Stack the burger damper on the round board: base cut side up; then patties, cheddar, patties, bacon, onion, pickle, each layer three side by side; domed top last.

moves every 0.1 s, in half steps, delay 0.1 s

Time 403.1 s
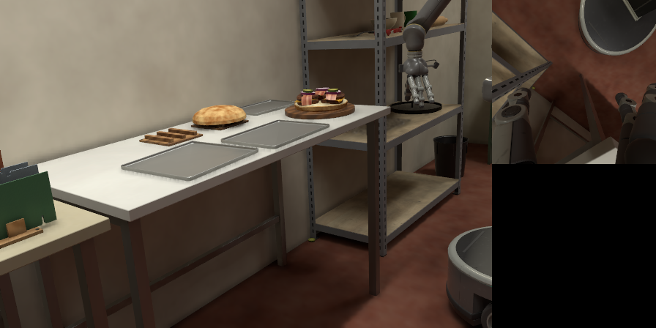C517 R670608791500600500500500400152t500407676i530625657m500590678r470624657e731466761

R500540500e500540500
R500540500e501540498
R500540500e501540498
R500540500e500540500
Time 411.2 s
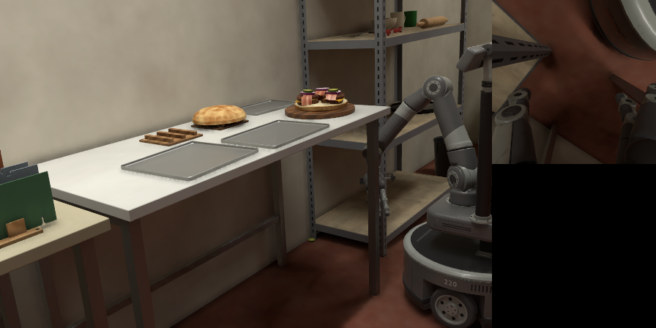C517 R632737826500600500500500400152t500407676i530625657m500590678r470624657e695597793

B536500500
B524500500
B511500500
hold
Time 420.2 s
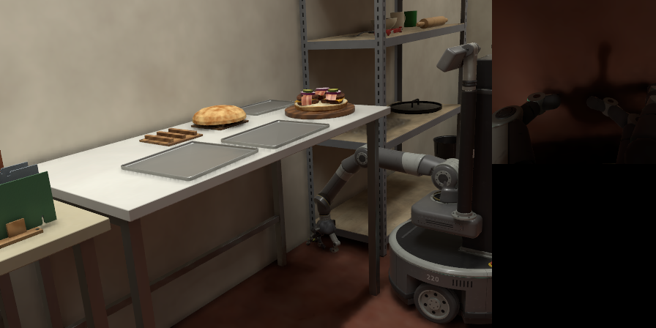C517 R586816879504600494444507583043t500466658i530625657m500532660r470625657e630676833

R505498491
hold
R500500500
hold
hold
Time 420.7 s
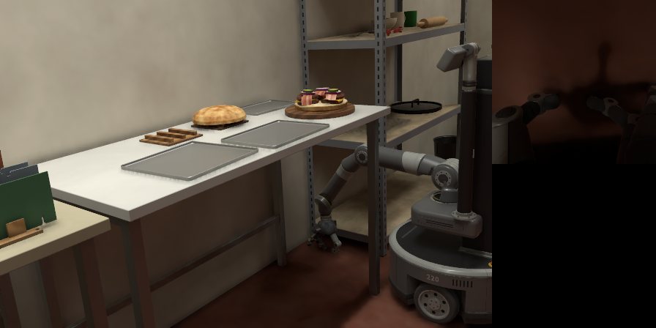C517 R587816877504600494444507583043t500466658i530625657m500532660r470624657e630674832

R500490500
R500480500
R500470504
R499468506
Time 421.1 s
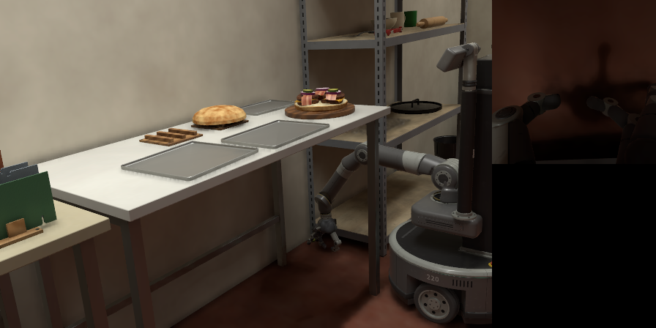C517 R587813877504600494444507583043t500466658i530625657m500532660r470624657e630672832

R499470509
R499474506
R500484504
hold
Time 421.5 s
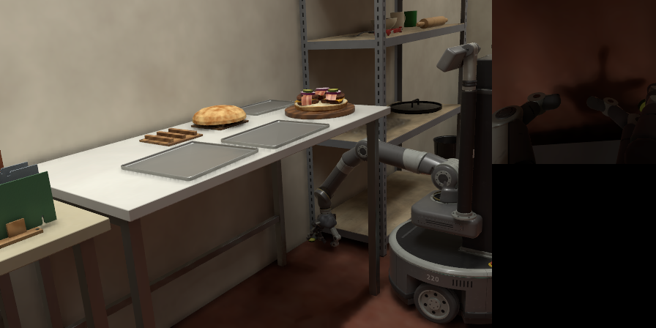C517 R586806879504600494444507583043t500466658i530625657m500532660r470625657e631667832

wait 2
Rt500498503i500498502m500502503r500499502
Rt500487512i500490508m500514512r500491508
Rt500464520i500479515m500536518r500479515
Rt500452515i500473517m500544514r500471518
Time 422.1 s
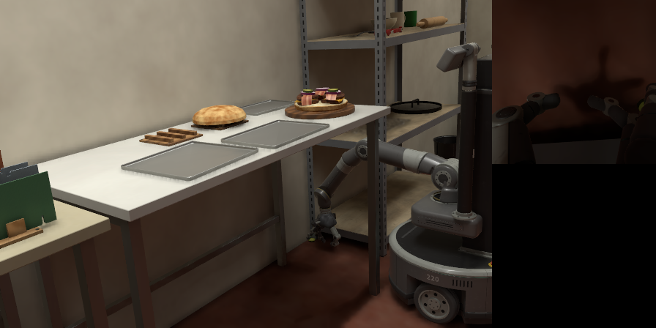C517 R586806879504600494444507583051t500462663i530622659m500537665r470622659e631667832

Rt500461506i500476513m500536505r500476513
Rm500519500r500485507
Rt500487497m500509499
Rm500507499
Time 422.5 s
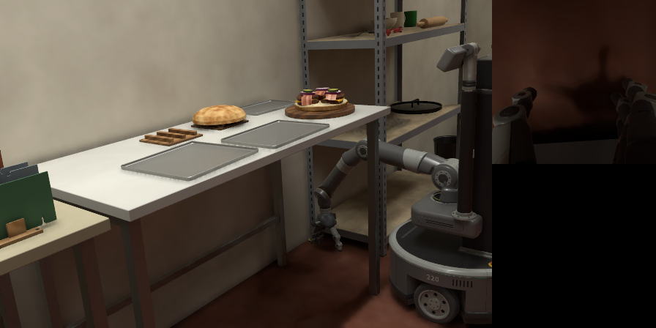C517 R586806879504600494444507583146t500415678i530593677m500584679r470593677e631667832

hold
hold
R493502508502496501500t500499500
R483502518502488501500
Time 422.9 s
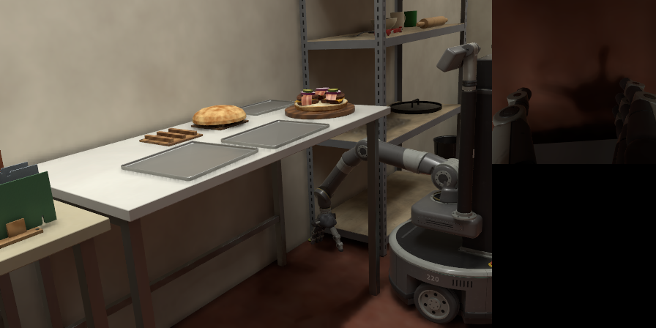C517 R586806879504600494444507583152t500408676i530591678m500591678r470591678e631667832

R473504526502482501500
R466504536503476502500
R464504539504474505500
R464506539504474505500
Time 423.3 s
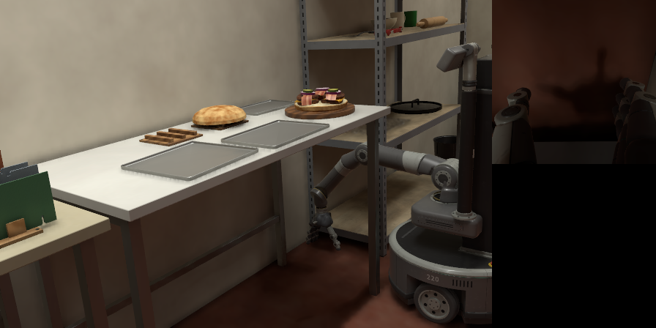C517 R581807885504600496434505575152t500407676i530591678m500591678r470591678e631674833

R468512535503480502500
R478518527502488501500
R486522520501494503500
R492522514
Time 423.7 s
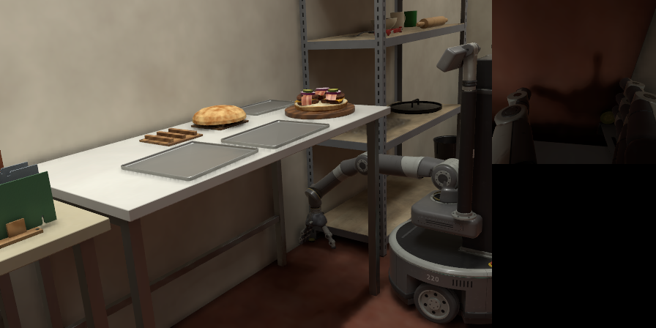C517 R574810892502600499423503564152t500407676i530591678m500591678r470591678e631687834

R495516509
hold
hold
hold
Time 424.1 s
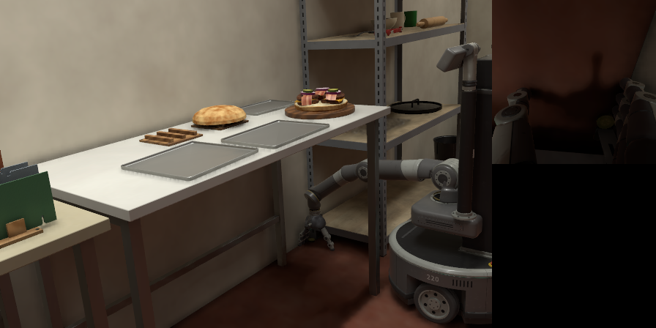C517 R573813894501600499422502563152t500407676i530591678m500591678r470591678e632694834

hold
R504500505
R508500509
R510500510
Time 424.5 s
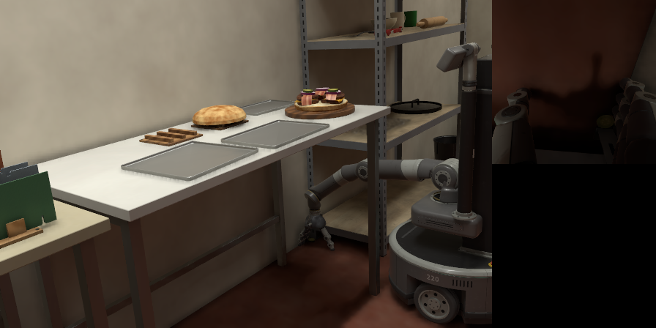C517 R573813895501600499422502563152t500407676i530591678m500591678r470591678e632694834

R508500509
R508500509
R508500509
R505500507
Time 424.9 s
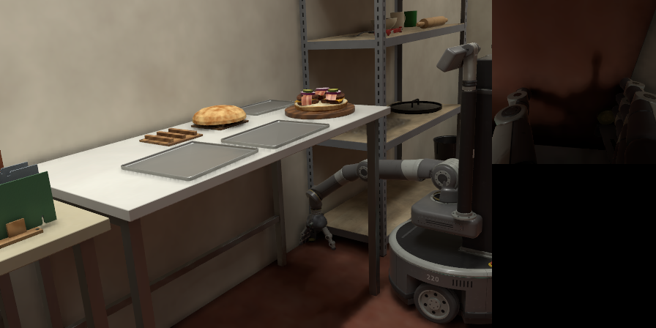C517 R575813897501600499422502563152t500407676i530591678m500591678r470591678e633694835

hold
R502500501
hold
hold
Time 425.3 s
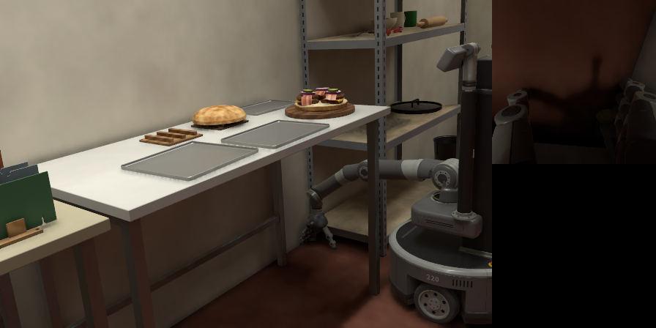C517 R576813898501600499422502563152t500407676i530591678m500591678r470591678e633695836

hold
R503500502
R506500506
R508500507
